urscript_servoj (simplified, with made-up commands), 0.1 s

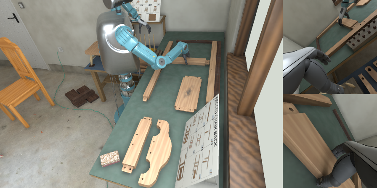R joints 44 11 -42 73 37 -58 -32, 577 -56 17, 23 -13 -97, 48 88 0, 68, tips 16 5 125, 21 88 125, 4 89 125. L joints 15 129 -55 137 55 3 36, 291 398 168, 0 0 -100, -91 42 0, 80, tips 15 0 124, 21 -95 125, 4 -95 125. Torso joints 340. Base. Camera 13 -1390 896, 6 76 -65, 97 -18 -13
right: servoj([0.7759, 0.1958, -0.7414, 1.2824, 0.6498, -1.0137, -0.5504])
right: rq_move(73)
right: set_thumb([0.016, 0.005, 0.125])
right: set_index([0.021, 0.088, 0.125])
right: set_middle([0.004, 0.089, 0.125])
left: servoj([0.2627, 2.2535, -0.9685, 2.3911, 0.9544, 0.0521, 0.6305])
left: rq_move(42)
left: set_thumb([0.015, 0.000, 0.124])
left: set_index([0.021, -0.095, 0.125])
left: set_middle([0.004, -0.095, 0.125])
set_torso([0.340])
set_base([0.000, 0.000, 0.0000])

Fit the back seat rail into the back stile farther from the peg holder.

right: servoj([0.7827, 0.1946, -0.7387, 1.2652, 0.6637, -1.0039, -0.5679])
right: rq_move(113)
right: set_thumb([0.017, 0.050, 0.116])
right: set_index([0.020, 0.058, 0.120])
right: set_middle([0.004, 0.073, 0.122])
left: servoj([0.2611, 2.2531, -0.9666, 2.3907, 0.9548, 0.0517, 0.6311])
left: rq_move(44)
left: set_middle([0.004, -0.094, 0.125])
